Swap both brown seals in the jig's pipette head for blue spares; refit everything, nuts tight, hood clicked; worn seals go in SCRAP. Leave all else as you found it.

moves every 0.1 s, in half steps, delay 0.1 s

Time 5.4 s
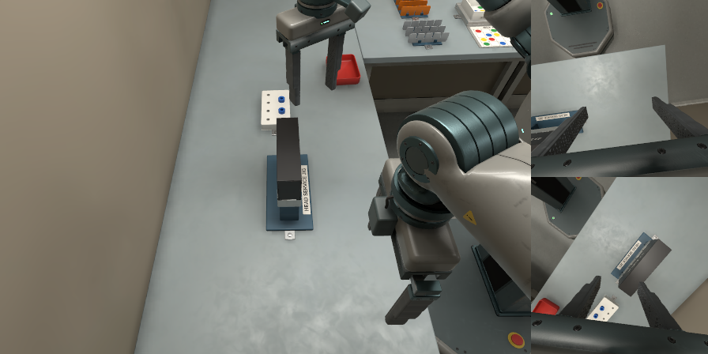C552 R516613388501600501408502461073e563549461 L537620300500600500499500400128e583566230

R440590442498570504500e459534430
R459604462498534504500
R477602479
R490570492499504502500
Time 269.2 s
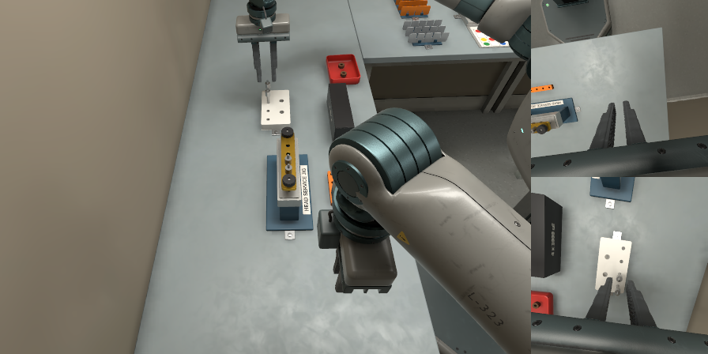C552 R492655454501600500400501501029e566589497 L522622298500600500499500400016e578567234

R504568502
R503544499
R500520500499500502500
hold
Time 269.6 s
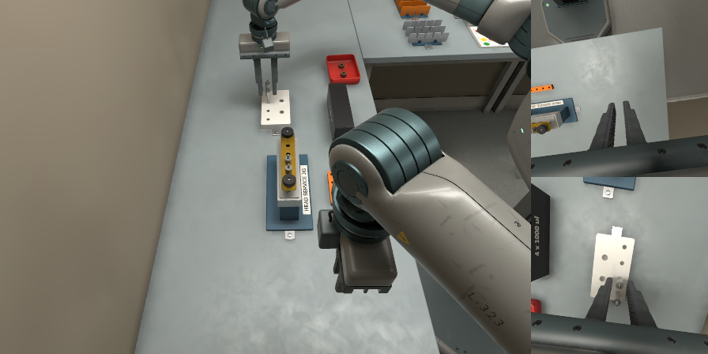C552 R493664455500600500400500501029e566593498 L522622297500600500499500400016e578567234

hold
R503498499
hold
R503498499500500500472
hold
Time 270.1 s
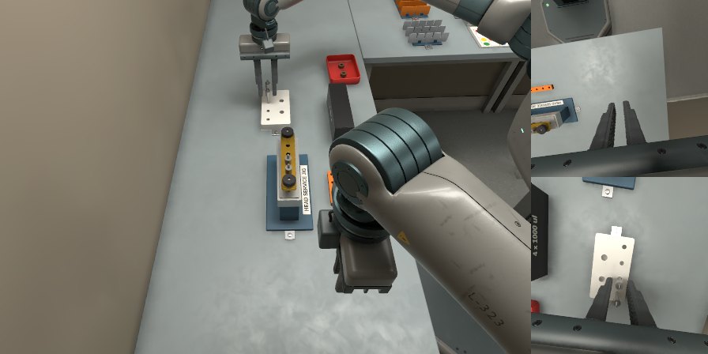C552 R492664455500600500400500501029e566594498 L522622297500600500499500400016e578567234

hold
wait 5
R502498496
hold
hold
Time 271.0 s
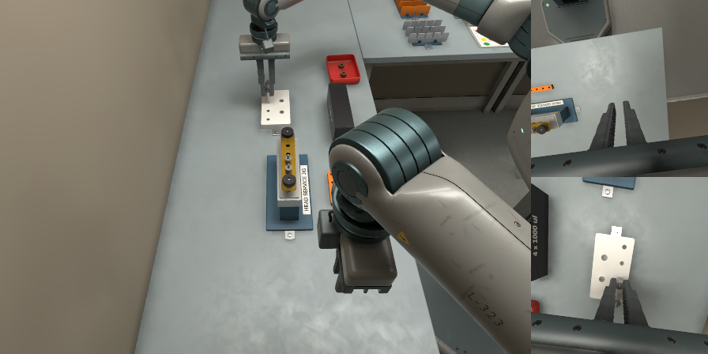C552 R492664455500600500400500501014e566594498 L522622297500600500499500400016e578567234

hold
R502454496e498476492
R502410496e500454488
R504374493
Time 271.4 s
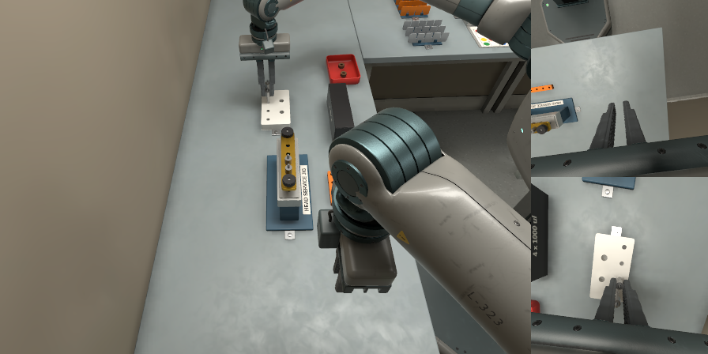C552 R492663455500600500400500501014e566593498 L522622298500600500499500400016e578567234

R506366489
R508368477
R509372459
R512384436
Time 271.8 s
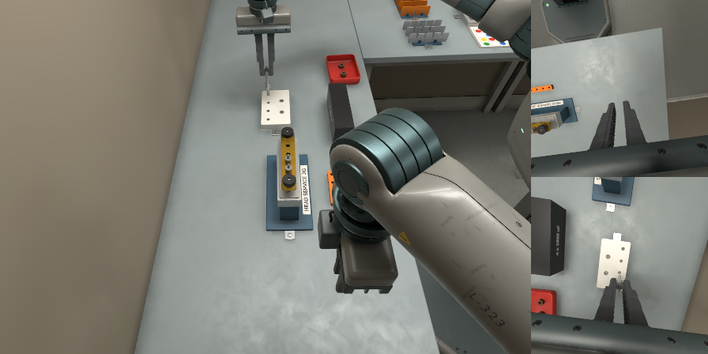C552 R493643453500600500400500501014e567583496 L522622297500600500499500400016e578567234

R516400416
R521422395
R523444383e473460437
R523466374e468468433
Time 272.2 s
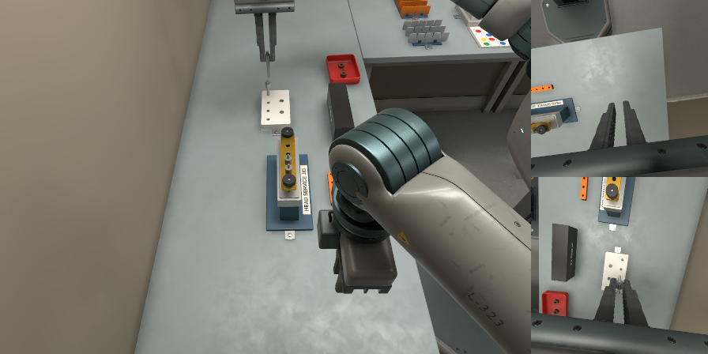C552 R495626440500600500400500501014e564574488 L522622297500600500499500400016e578567234

R525480370e466474429
R525492366e465482426
R525496366
R525498366
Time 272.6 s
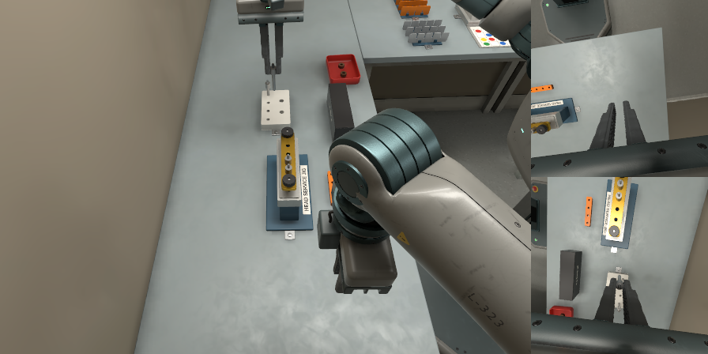C552 R498621419500600500400500501014e559569477 L522622297500600500499500400016e578567234

R527498367
R527498367
R524502372
R521522391
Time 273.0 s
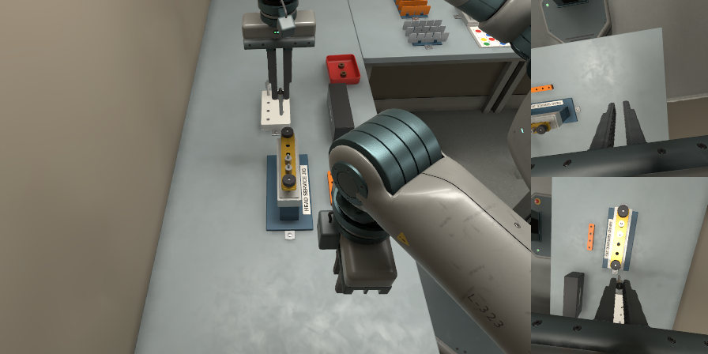C552 R502621397500600500400500501014e554567464 L522622297500600500499500400016e578567234

R517544418e477514442
R512558452
R507558479
R503540495
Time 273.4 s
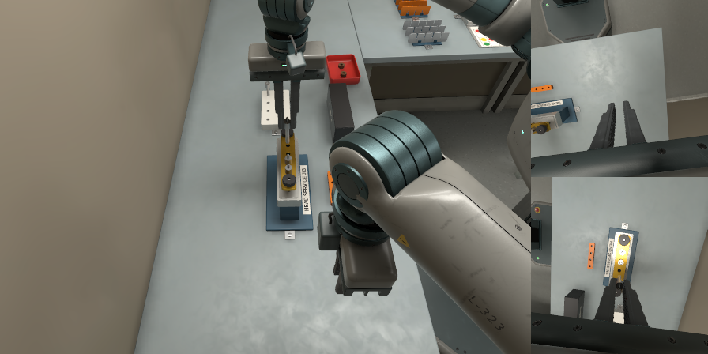C552 R505628381500600500400500501014e549569453 L522622297500600501499501400016e578567234

hold
hold
hold
R504498502
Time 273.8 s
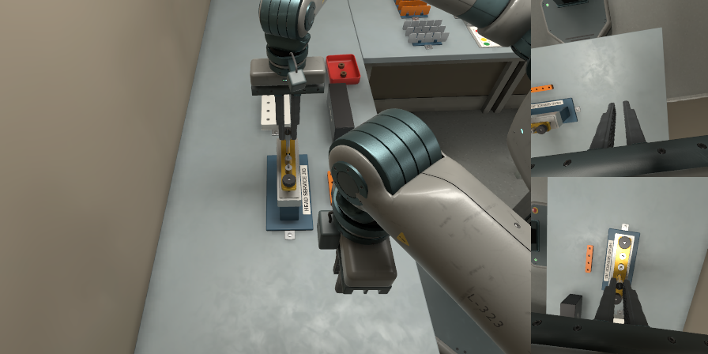C552 R505632380500600500400500501014e549570453 L522622297500600501499501400016e578567234

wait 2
R501500503
R501506503
R502514501
R504524502
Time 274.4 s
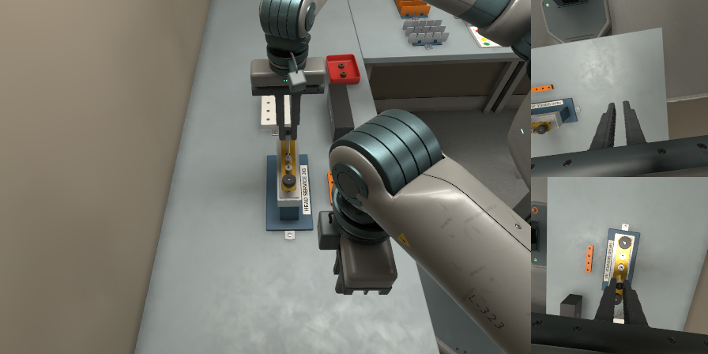C552 R505633380500600500400500501014e549571454 L522622297500600501499501400016e578567234

R504534502
R504544502
R502560501
R502570501
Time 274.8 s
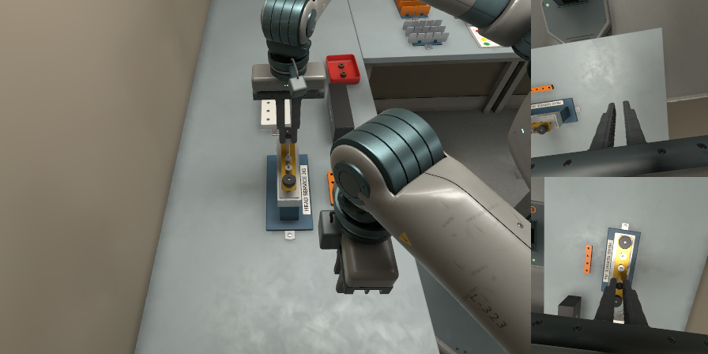C552 R505636381499600500400499501014e548572454 L522621297500600501499501400016e578567234

R502572501
R502560501
R502544501
R502522501
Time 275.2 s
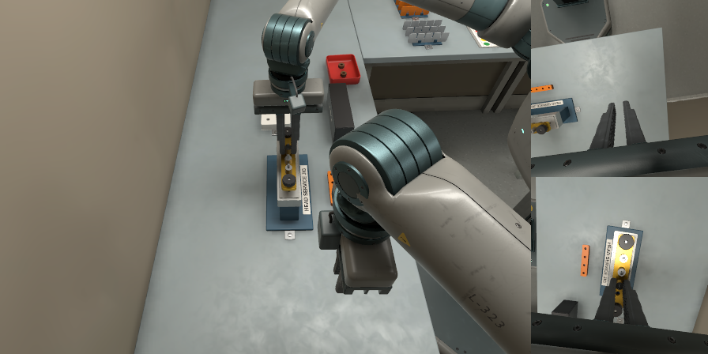C552 R505645381500600500400500501014e547577455 L522622297500600501499501400016e578567234

R502504501
R502500501
R502498501
R502498501500498500500
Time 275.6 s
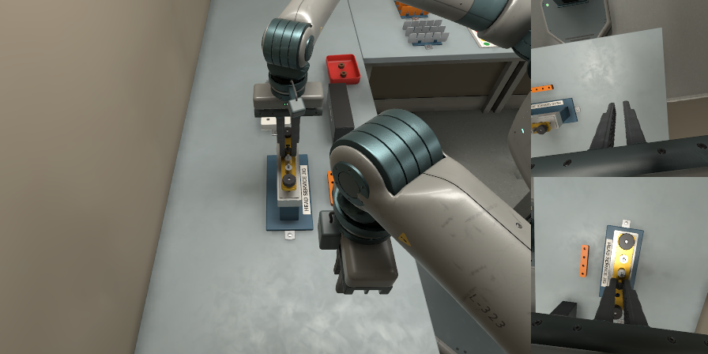C552 R505646381500600500400500501014e547578455 L522622297500600501499501400016e578567234

hold
hold
hold
R502498501500500500515
hold
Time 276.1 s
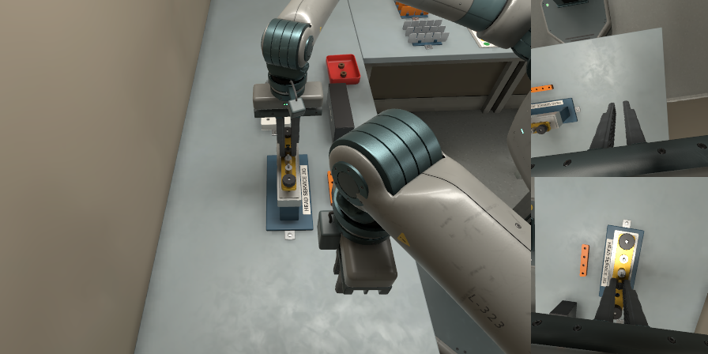C552 R505646381500600500400500500014e547578455 L522622297500600500499500400016e578567234

hold
hold
R504496502
R504494502
R504474502
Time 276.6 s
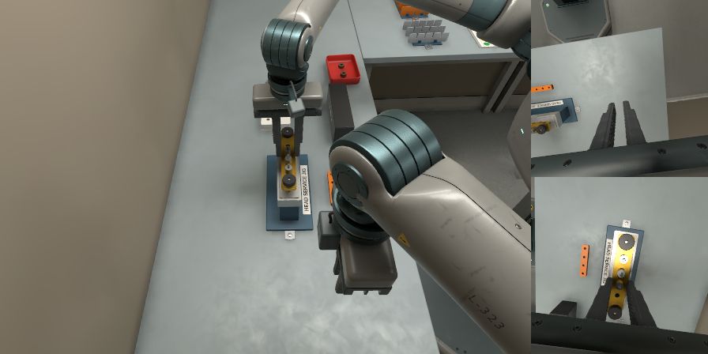C552 R505646380500600500400500500029e547578455 L522622297500600501499501400016e578567234

R503444504
R498426524
R494430561e520468534
R487450600e526482564
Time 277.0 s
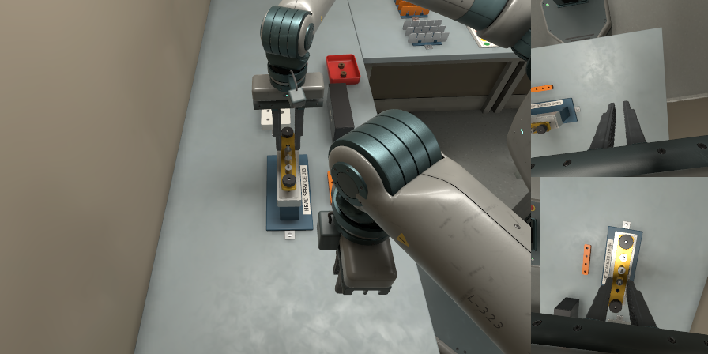C552 R505639381500600500400500500029e548574455 L522622297500600501499501400016e578567234

R483472627e531498585
R482488638e533508591
R481496640
R481498640
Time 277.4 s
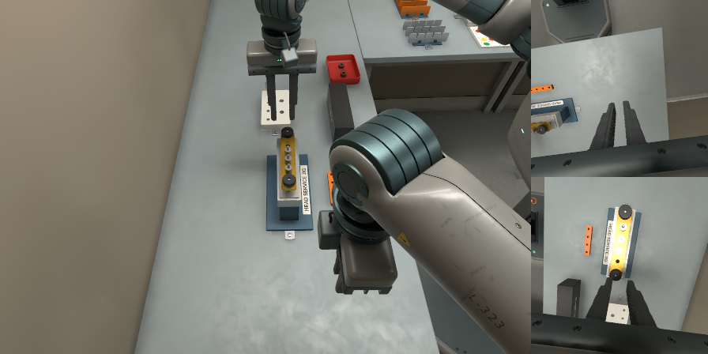C552 R502633399500600500400500500029e553572467 L522622297500600501499501400016e578567234

R482500641
R481500643
R481500643
R481502643e537514561
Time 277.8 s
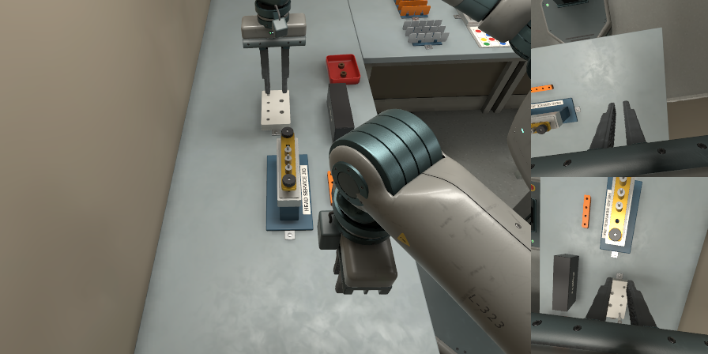C552 R499633422500600500400500500029e559575482 L522622297500600501499501400016e578567234

R481506640
R481520635
R483540627
R487570611
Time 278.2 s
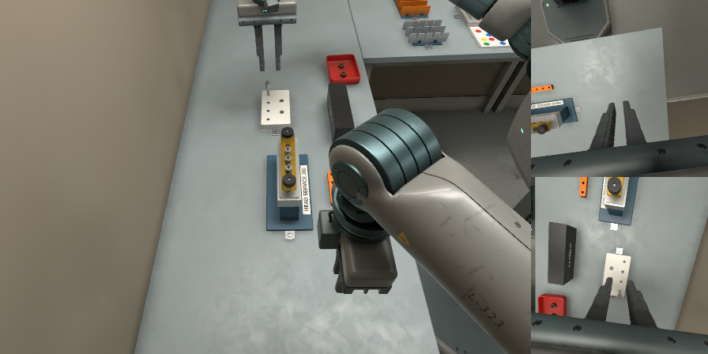C552 R495634445500600500400500500029e566578492 L522622297500600500499500400016e578567234

R490596590
R493608562
R497608535
R499596515
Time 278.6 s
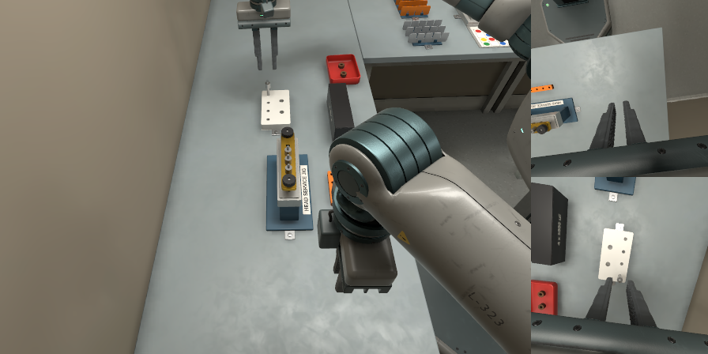C552 R493650462501600500400501500029e569589500 L522622298500600500499500400016e578567234

R502580505e497536505
R502556501e496522500
R503532499
hold
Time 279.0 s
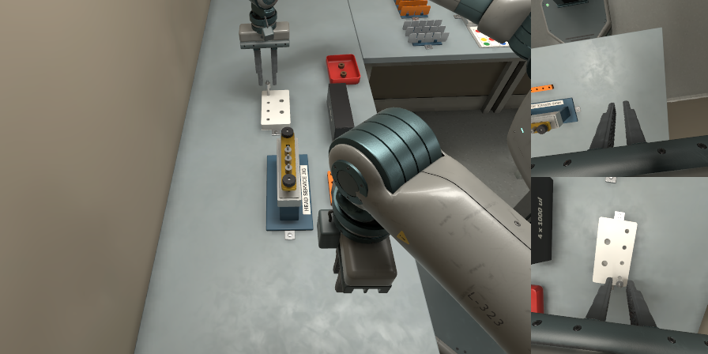C552 R493662463500600500400500500029e569593501 L522622298500600500499500400016e578567234

hold
hold
R503498499500500500472
hold
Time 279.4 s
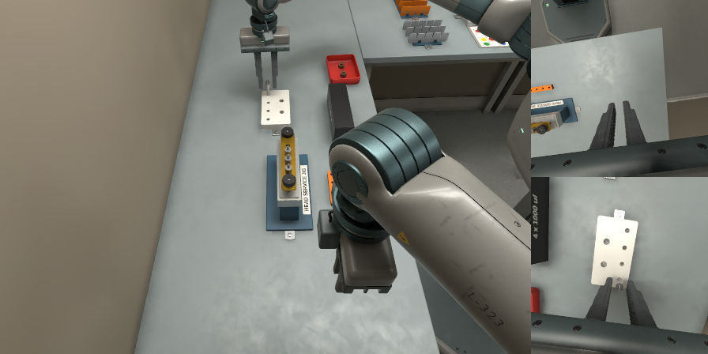C552 R493664463500600500400500500029e569593501 L522622297500600500499500400016e578567234

hold
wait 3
R502454501
R501410498
R501374494
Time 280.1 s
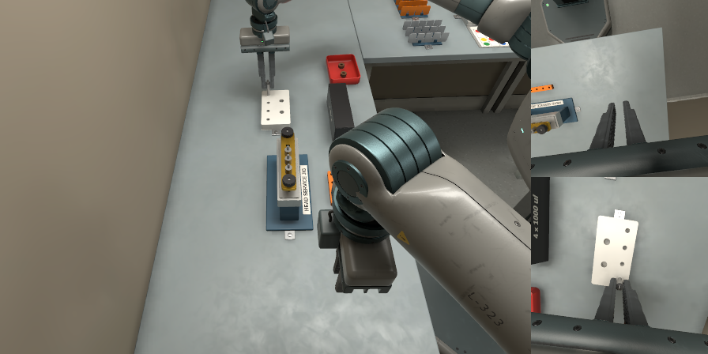C552 R493663463500600500400500500014e569593501 L522622298500600500499500400016e578567234

R505364487
R507366474
R510370457e490436465
R514384432e486440458
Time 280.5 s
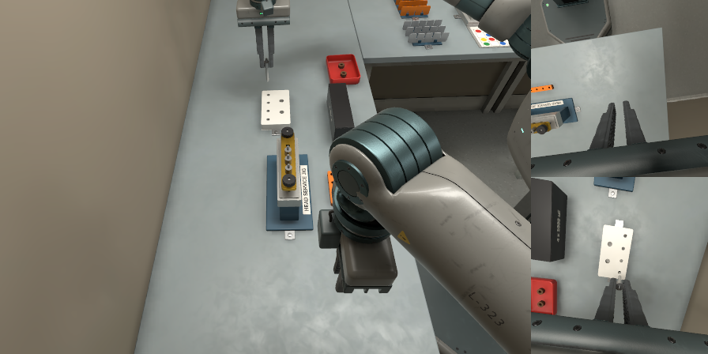C552 R493643462500600500400500500014e569584499 L522622297500600500499500400016e578567234

R517400411e481444451
R521424391e475454445
R523446378500500500500
R523466369
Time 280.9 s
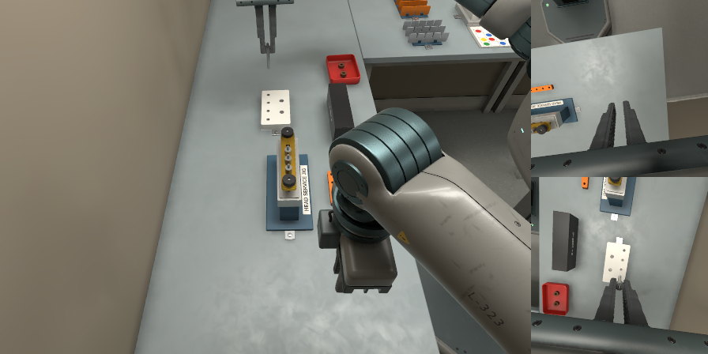C552 R495625449500600500400500501014e567574492 L522622297500600500499500400016e578567234

R525482366
R525492363
R525496363
R525498363e463482421
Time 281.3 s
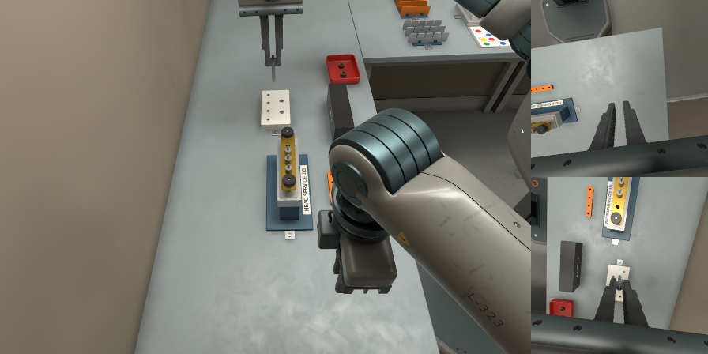C552 R498621427500600501400500501014e562570482 L522622297500600500499500400016e578567234

R525498363
R526498364
R526502368
R521522386
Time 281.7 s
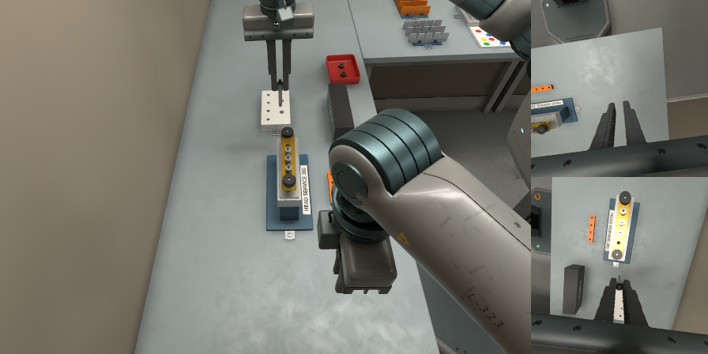C552 R502621404500600501400500501014e556567469 L522622297500600500499500400016e578567234

R518544412
R511558447
R507558474
R503540495
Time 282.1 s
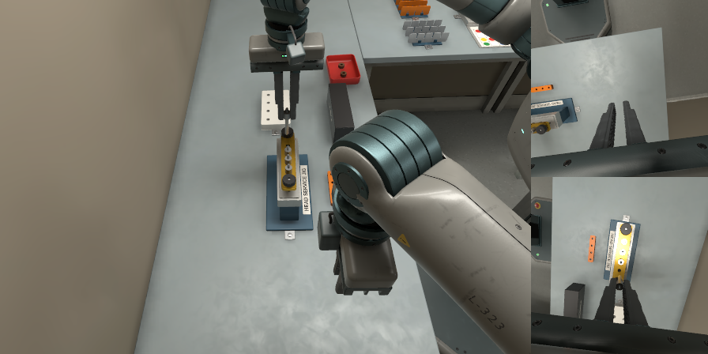C552 R505627388500600501400500500014e551568458 L522622297500600501499501400016e578567234

hold
hold
hold
hold
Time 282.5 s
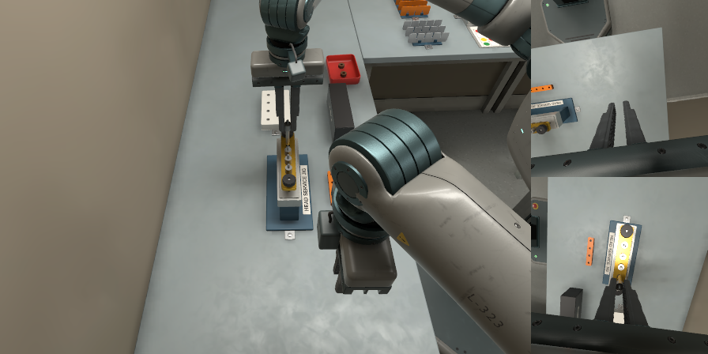C552 R505632387500600500400500501014e550571459 L522622297500600501499501400016e578567234

hold
hold
R503498504
hold
R503498504
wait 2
R502500501
R502504501
R502510501
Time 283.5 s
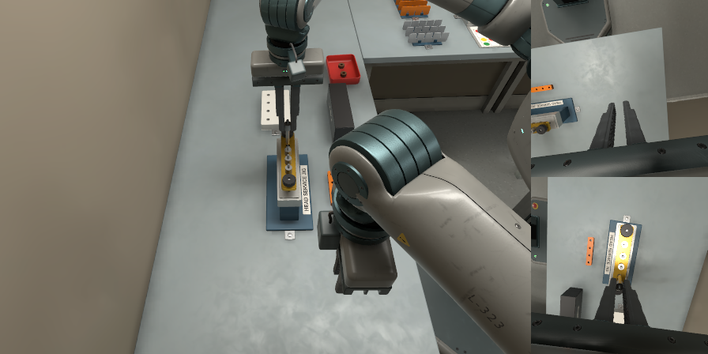C552 R505632387500600500400500501014e550571459 L522622297500600501499501400016e578567234

R504518502
R503530504e496512503
R503540504
R501550503
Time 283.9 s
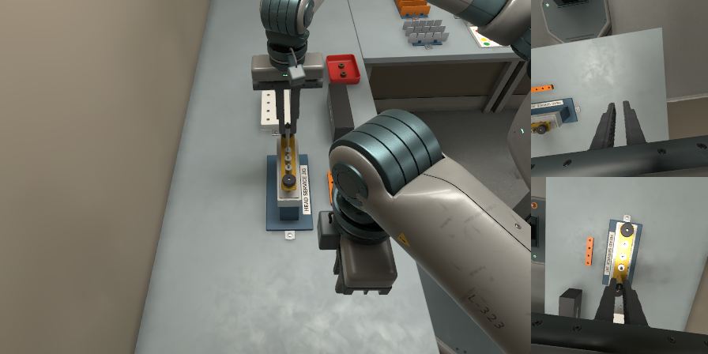C552 R505635387500600500400500501014e550572459 L522622297500600501499501400016e578567234

R501562503
R502568501
R502562501
R502546501
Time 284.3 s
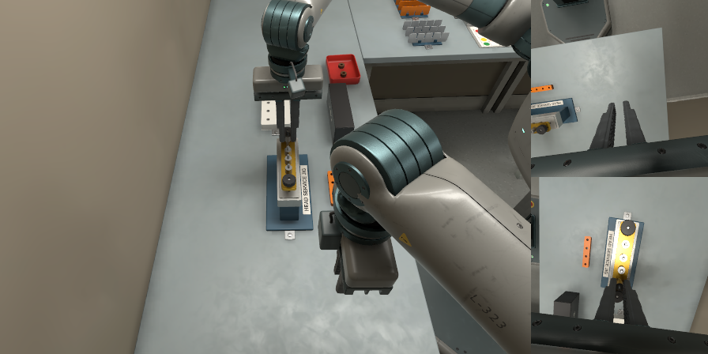C552 R505642387500600500400500501014e549575460 L522622297500600501499501400016e578567234

hold
R504508502
R504500502
R504498502
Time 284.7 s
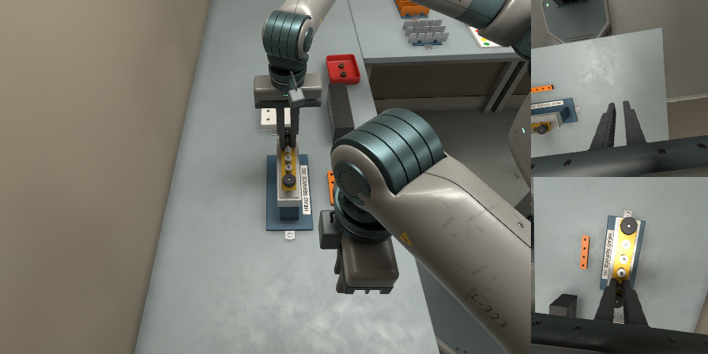C552 R505646387500600500400500501014e548578460 L522622297500600501499501400016e578567234

hold
hold
R504498502500500500527
hold
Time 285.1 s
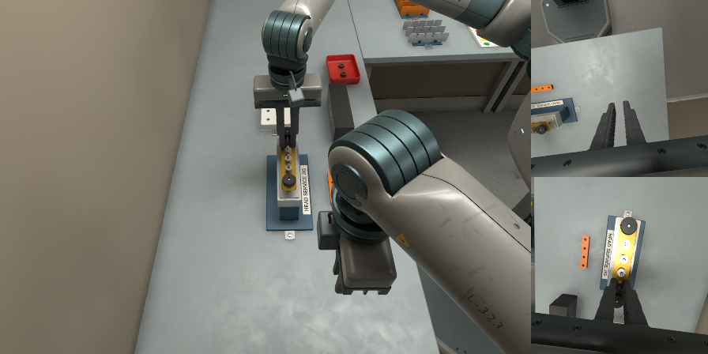C552 R505646387500600500400500501014e549577460 L522622297500600501499501400016e578567234

hold
R502498501
hold
R502494501
R502486501500498500500
R501464503500488500500
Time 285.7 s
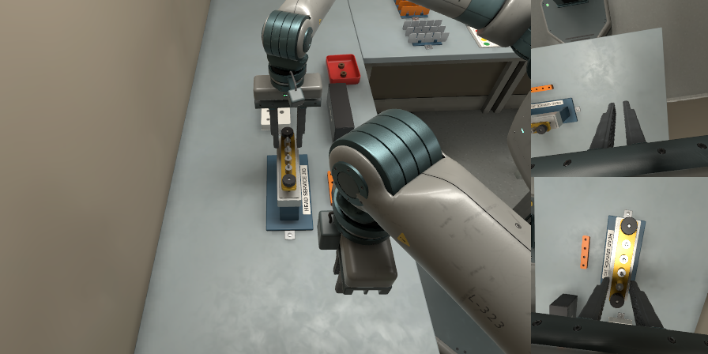C552 R505646387500600500400500501041e549577460 L522622297500600501499501400016e578567234

R502444508500472500500
R504444527500434500500
R504464548500402500500
R503498549500392500500e507522538
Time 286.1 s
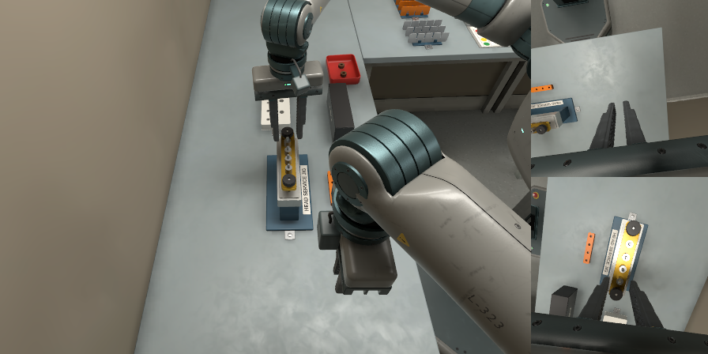C552 R505639388500600500401500486041e550575461 L522622297500600501499501400016e578567234

R501526539500404500500e502532530
R502546522500436500500e496534516
R501550510500466500500
R503538504
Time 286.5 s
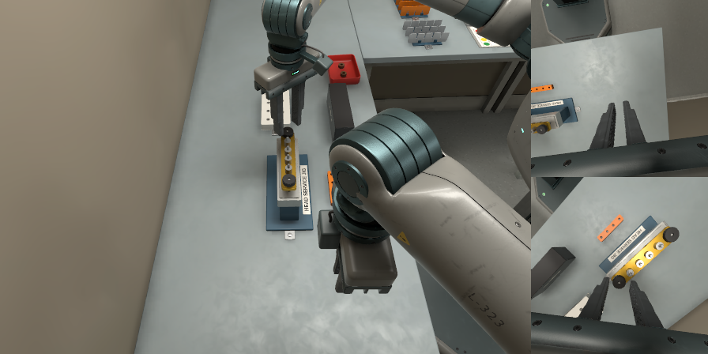C552 R505641395500600500423500436041e551579467 L522622297500600500499500400016e578567234

hold
hold
R502500501
hold
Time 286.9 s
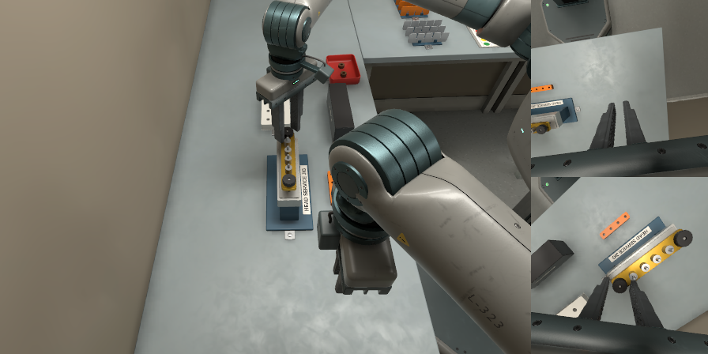C552 R505646395500600500427500432041e550581468 L522622297500600501499501400016e578567234

hold
hold
R502498501500542500460
R502498501500584500500
R502498501500616500500
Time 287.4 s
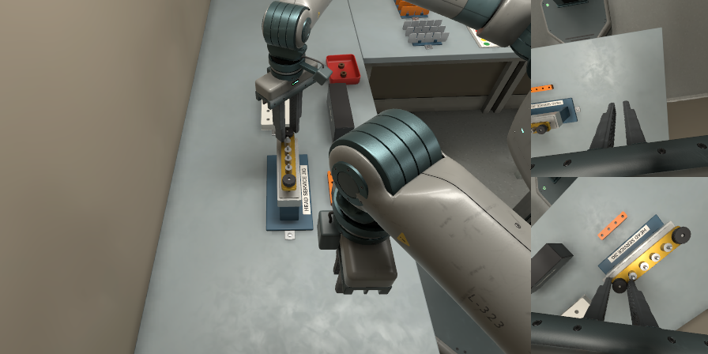C552 R505646395500600500420500440026e550581467 L522622297500600501499500400016e578567234

R504498502500628500500e505480496
R502498501500630500500
R502498501500632500500
R502498501499632502500
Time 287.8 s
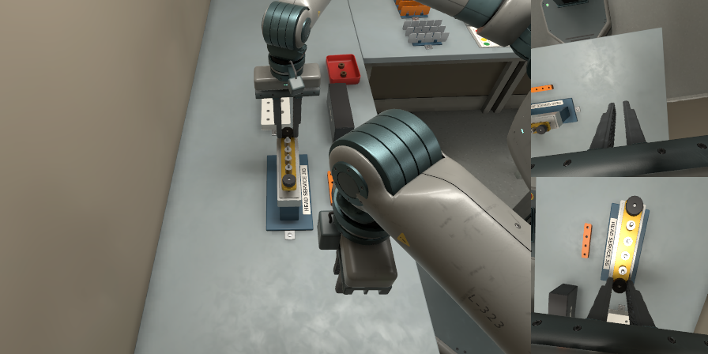C552 R505646395500600500400500507026e551578467 L522622297500600500499500400016e578567234

R502498501499626502500
R501498503499590502500
R501498503499550502500
hold
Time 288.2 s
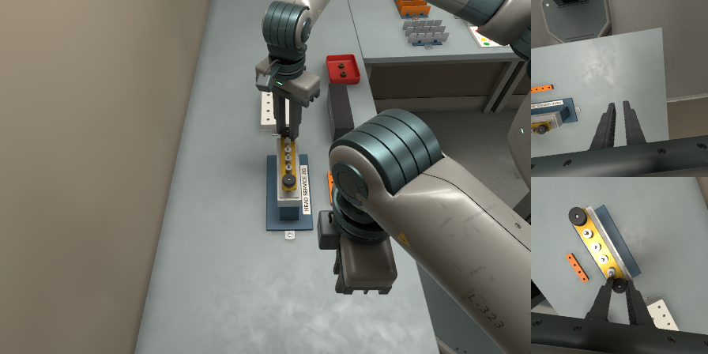C552 R505646395500600500424500565026e552576467 L522622297500600501499501400016e578567234

hold
hold
R501498503502502501500
hold
hold
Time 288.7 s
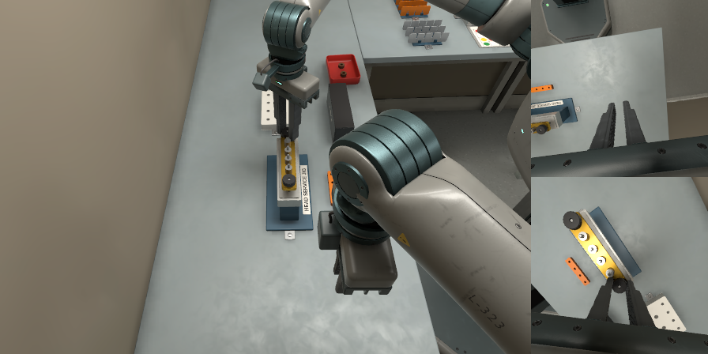C552 R505646395500600500427500569026e552575467 L522622297500600501499501400016e578567234

hold
R501498503502458501510e497504496
R501498503502416501500
R502498501500384500500
R502498501500372500500
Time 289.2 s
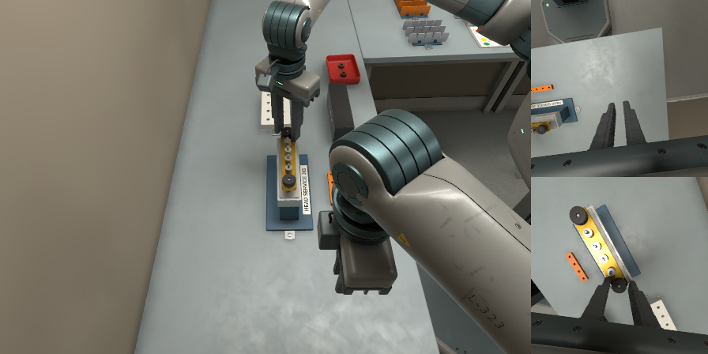C552 R505646395500600500416500554036e552576467 L522622297500600501499501400016e578567234

R502498501500370500500e492522498
R504498502500368500500
R504498502500368500500
R504500502500376500500
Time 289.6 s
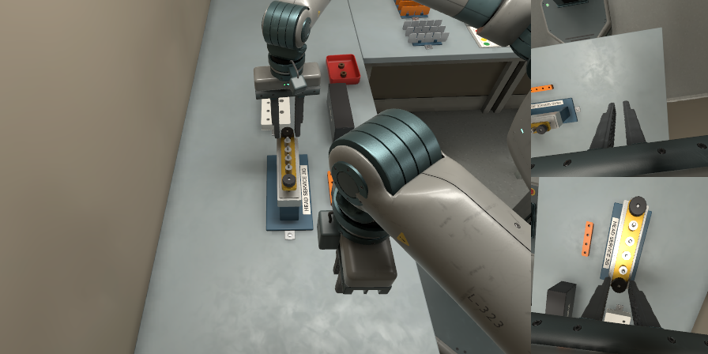C552 R505646395500600500401500484036e551579467 L522622297500600501499501400016e578567234

R502500501500410500500
hold
R502498501
hold
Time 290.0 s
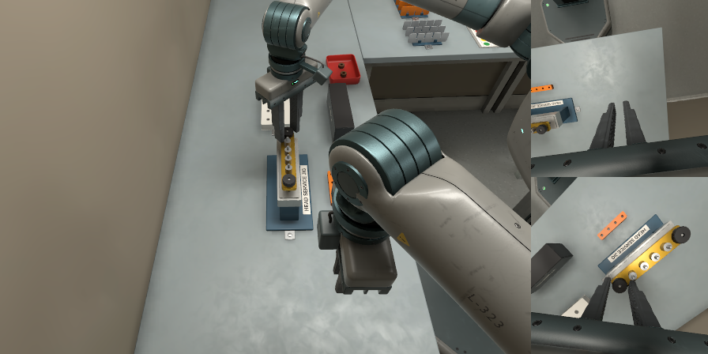C552 R505646395500600500425500434036e550582468 L522622297500600501499501400016e578567234

hold
hold
R502498501500542500464e500492496
R502498501500582500500
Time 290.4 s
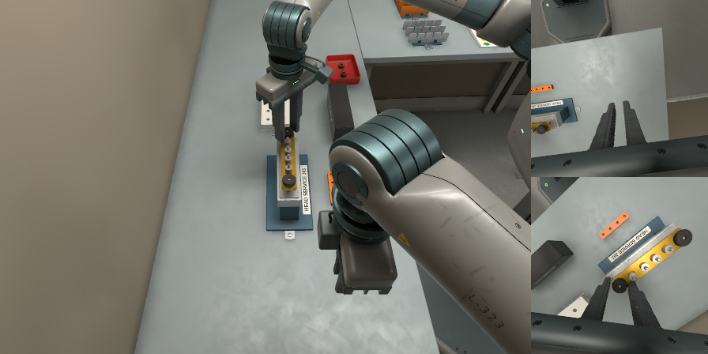C552 R505646395500600500426500433036e550582468 L522622297500600501499501400016e578567234

R502498501500616500500
R504498502500628500500
R502498501500632500500e504478493
R502498501500632500500
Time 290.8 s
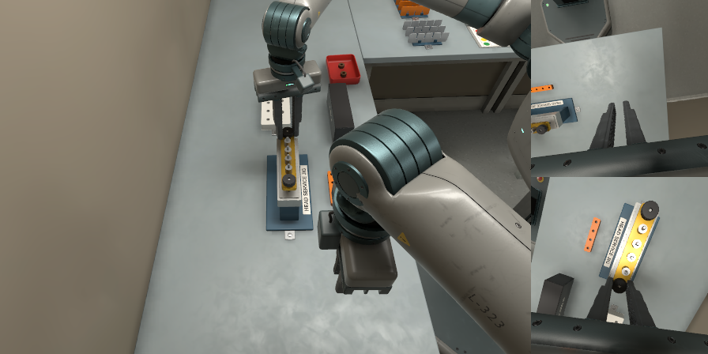C552 R505646395500600500400500498027e551579467 L522622297500600500499500400016e578567234

R502498501500634500500
R502498501500628500500
R502498501500594500500
hold
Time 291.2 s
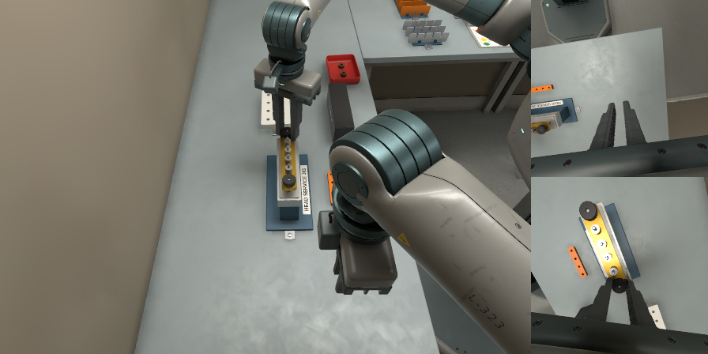C552 R505646395500600500418500557027e551576467 L522622297500600501499501400016e578567234

hold
R501498503501506503500
hold
hold
